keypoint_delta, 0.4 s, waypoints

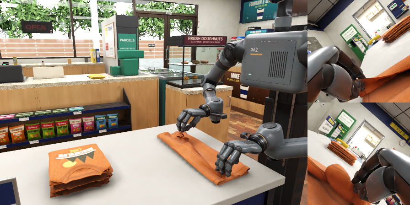R 136 364 926, -55 79 -29, -70 -62 -36, 0, tips 16 45 121, 24 56 125, 6 57 124, -13 51 121. L 223 382 625, -54 79 -28, 70 61 36, 0, tips 17 -44 121, 24 -57 125, 6 -56 124, -13 -51 121. Base. Camera 1221, 0 24 97, 100 0 0

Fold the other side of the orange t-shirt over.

R509516505495496498496495498t505525486i498481491m500490495r500500500 L505509502495496498495495499t504474486i498519492m500510496r500499500
